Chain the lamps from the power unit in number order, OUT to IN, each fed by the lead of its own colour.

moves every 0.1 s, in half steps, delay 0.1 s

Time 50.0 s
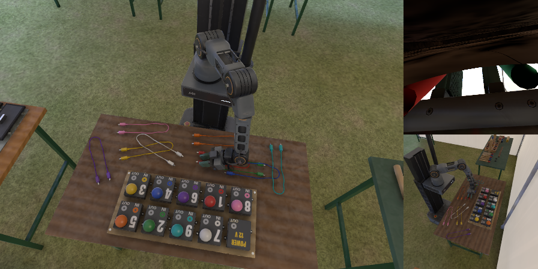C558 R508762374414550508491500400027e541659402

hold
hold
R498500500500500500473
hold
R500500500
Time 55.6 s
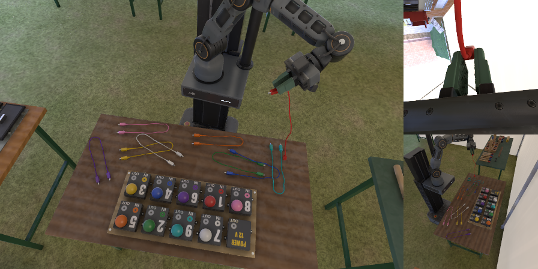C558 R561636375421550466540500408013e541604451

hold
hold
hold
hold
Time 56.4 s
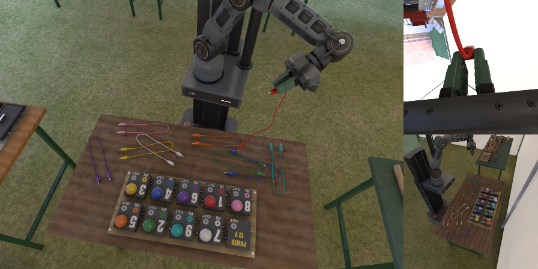C558 R561636375421550466540500408013e541604451

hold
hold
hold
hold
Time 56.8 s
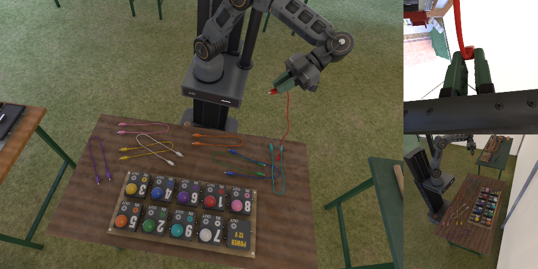C558 R561636375421550466540500408013e541604451

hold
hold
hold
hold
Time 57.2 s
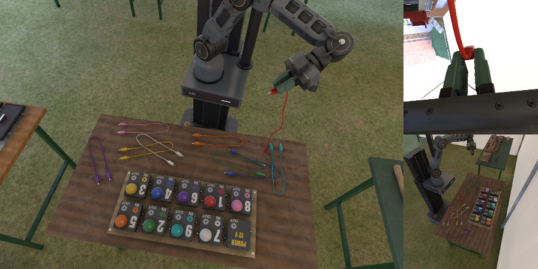C558 R561636375421550466540500408013e541604451

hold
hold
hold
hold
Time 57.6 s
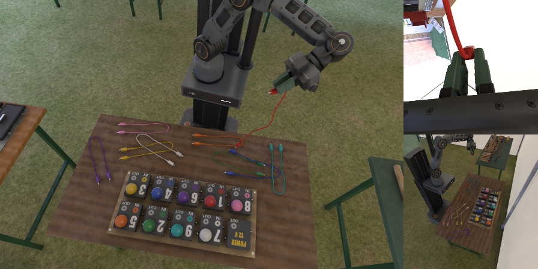C558 R561636375421550466540500408013e541604451

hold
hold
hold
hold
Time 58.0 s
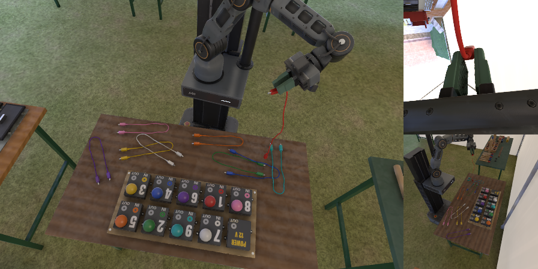C558 R561636375421550466540500408013e541604451

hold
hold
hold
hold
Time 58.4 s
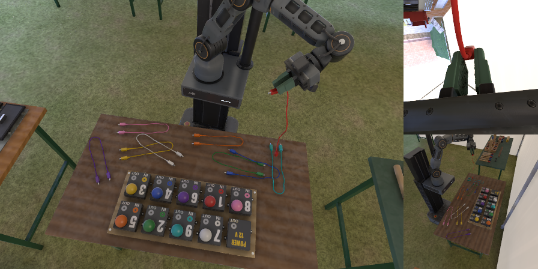C558 R561636375421550466540500408013e541604451

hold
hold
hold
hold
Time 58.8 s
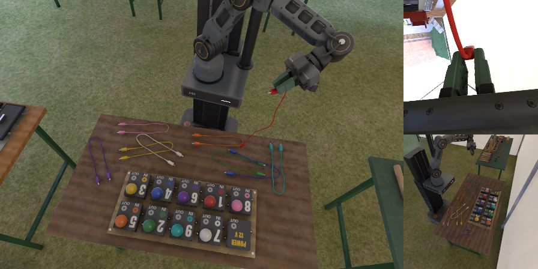C558 R561636375421550466540500408013e541604451

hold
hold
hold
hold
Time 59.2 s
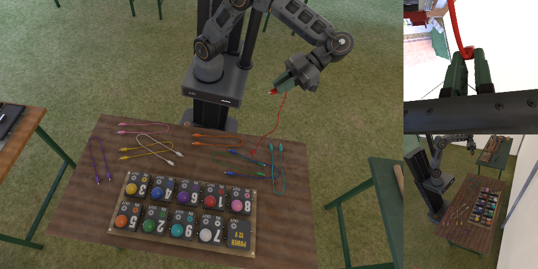C558 R561636375421550466540500408013e541604451

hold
R491524506507500507500
R479552512516502511500
R465576520529502498500
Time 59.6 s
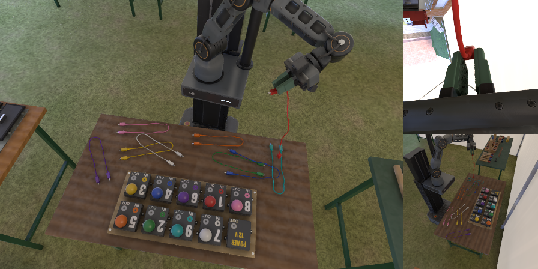C558 R560639376419548467540504408013e541604451

R452590525539502479500
R443596531543506468500
R444598534542510462500
R447598532537516458500
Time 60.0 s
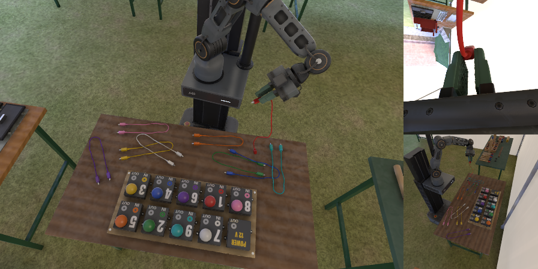C558 R550659381427567486539524411013e534602452

R446594534533522460500
R446592534530526461500
R449592533526530460500
R451590531522534462500
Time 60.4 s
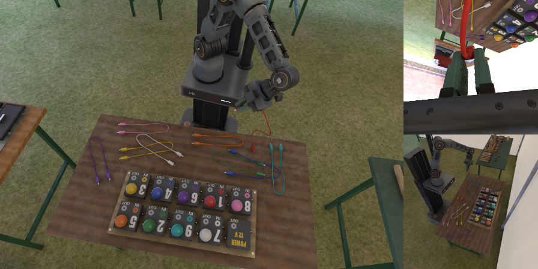C558 R538679388450586514533534412013e528601449

R452586525520538463500
R456584518515540466500
R457584510513542468500
R459582500508544469500
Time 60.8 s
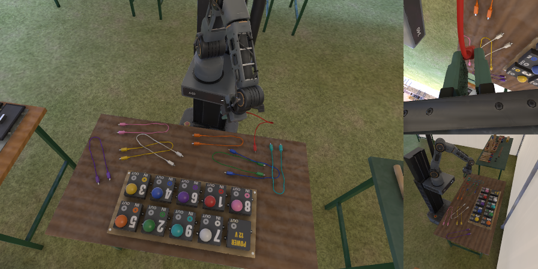C558 R528698393482592536518539410013e523604441

R462580488504548470500
R465576471496548471500
R471570451489546473500
R479562431480544476500
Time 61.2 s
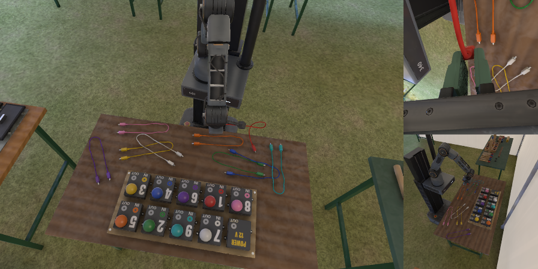C558 R520715389516592537494538408013e514611429

R487552412472542476500
R494542395465540481500
R501534384462540484500
R507536375462538488500
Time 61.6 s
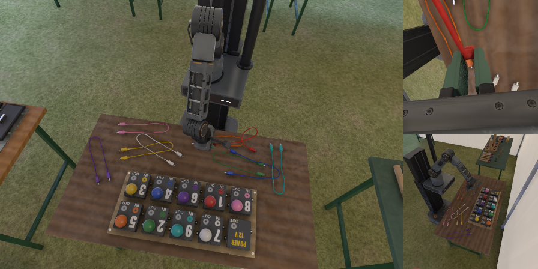C558 R518726369538592510471522407013e508619420

R511542372461536490500
R522554380467532493500
R531566398474526497500
R536566432
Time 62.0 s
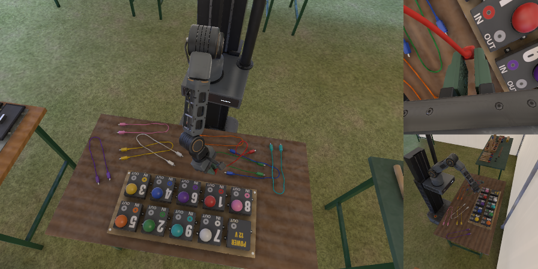C558 R521736344543588477449503414013e508631410

R533554466496502499500
R523530486
hold
hold
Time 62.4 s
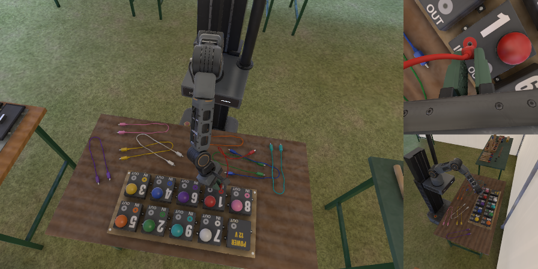C558 R526746337542587473446500416013e510639405

R502498500500498500500
hold
hold
hold
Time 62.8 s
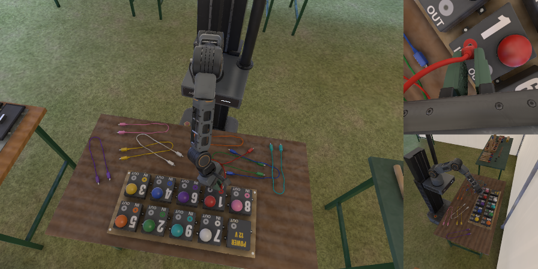C558 R526746337542587473446500416013e510639405

hold
hold
hold
R504510499
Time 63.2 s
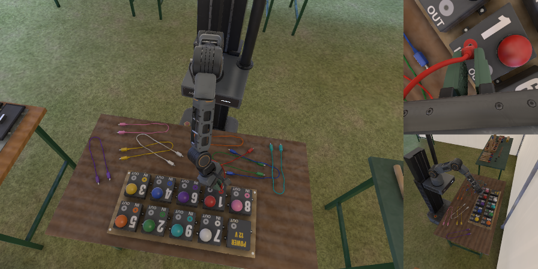C558 R526746337542587473447500415013e510639405

R509520498
R508522500
R502516500
R500516502
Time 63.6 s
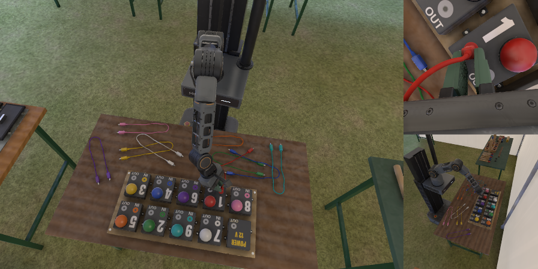C558 R527749337542587473447500415013e511641404

R500518502
R501522504
R501526504
R501526504
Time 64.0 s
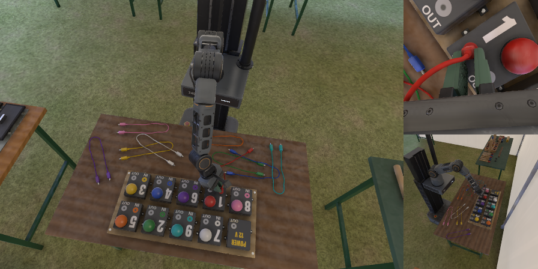C558 R527751337543586472446499416013e511643403

hold
hold
R500508502504500503504
R500502500504500503510
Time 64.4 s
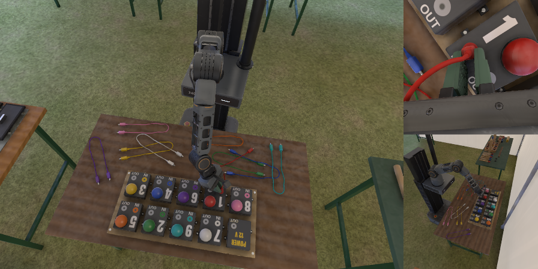C558 R527752337543586472446499416013e511643403

R500500500
hold
R500498500
R498494502
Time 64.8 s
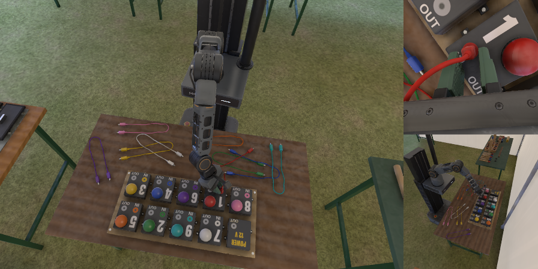C558 R527752337542587473446500416023e511643403

R491476506498502500500
R481454513500506498500
R474434519508520491500
R473422525516532483533
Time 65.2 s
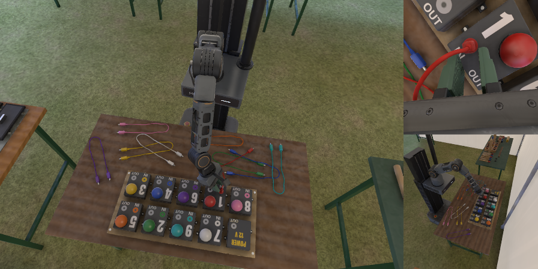C558 R524745339542586472443501418023e509635407

R476418526521540478500
R483416525525542475500
R492416531527540475500
R506418540529538475500
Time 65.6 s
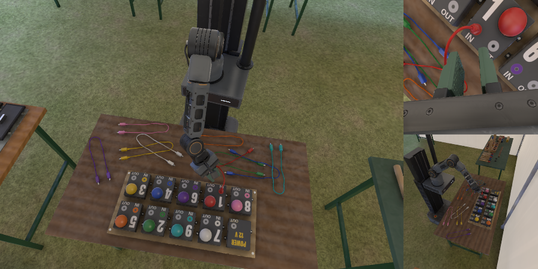C558 R520728344548583472424524439028e506623417

R530432553534532474500
R553450562540526475500
R564468566545522478500
R568478567547520481500
